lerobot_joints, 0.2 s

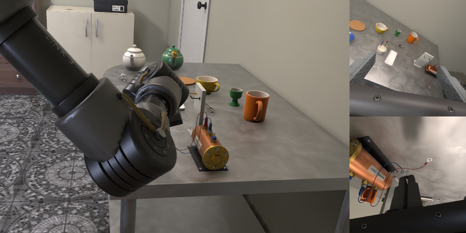R joints 35 26 -54 102 -46 -51 43, 547 -73 883, 51 38 -77, -82 47 -32, 3. L joints -13 63 47 137 -65 -6 -65, 454 424 1209, 84 -37 -40, -26 -92 30, 110. Torso joints 838. Camera 72 -834 1298, 51 78 -37, 85 -52 8
{"right_j1.pos": 35.2, "right_j2.pos": 25.7, "right_j3.pos": -54.1, "right_j4.pos": 101.6, "right_j5.pos": -45.9, "right_j6.pos": -50.9, "right_j7.pos": 43.2, "right_grip.pos": 3, "left_j1.pos": -12.9, "left_j2.pos": 62.9, "left_j3.pos": 47.1, "left_j4.pos": 136.9, "left_j5.pos": -65.0, "left_j6.pos": -6.0, "left_j7.pos": -65.3, "left_grip.pos": 100, "t1.pos": 838.3}

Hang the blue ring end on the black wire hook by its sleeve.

{"right_j1.pos": 43.5, "right_j2.pos": 21.1, "right_j3.pos": -58.5, "right_j4.pos": 98.0, "right_j5.pos": -52.4, "right_j6.pos": -51.9, "right_j7.pos": 36.5, "right_grip.pos": 0, "left_j1.pos": -12.9, "left_j2.pos": 62.9, "left_j3.pos": 47.2, "left_j4.pos": 136.9, "left_j5.pos": -65.1, "left_j6.pos": -5.9, "left_j7.pos": -65.4, "left_grip.pos": 100, "t1.pos": 838.1}
